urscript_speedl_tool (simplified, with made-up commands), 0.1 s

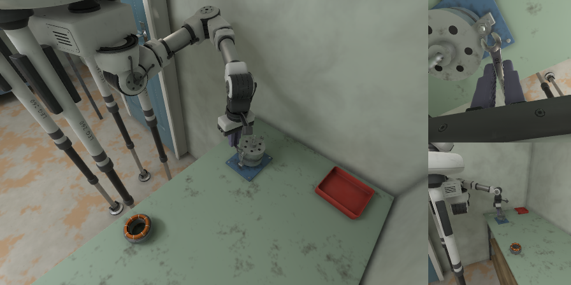R 75 516 476, 1 100 0, -87 1 -48, 12. Base. Camera 624, 1 74 68, 100 -1 0

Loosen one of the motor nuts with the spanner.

speedl(in_tool([0.009, 0.000, 0.010, 0.00, 0.09, -0.09]), a=5)
rq_move(255)
set_base([0.000, 0.000, 0.00])
